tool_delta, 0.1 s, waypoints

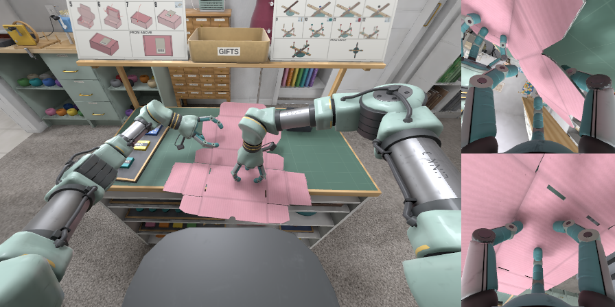R 65 526 393, -2 100 0, -7 -1 -100, 57, tips 0 -37 147, 31 18 147, -32 18 146. L -62 456 536, 86 50 6, -46 73 50, 74, tips 0 45 146, 39 -23 147, -39 -22 147. Base. Head 0 46. Camera 545, 0 72 69, 100 0 0

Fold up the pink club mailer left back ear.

R502500516502495499503t500499500i505500503m500500500 L537526488500500500499t500500501i500500500m500500500 B500500500
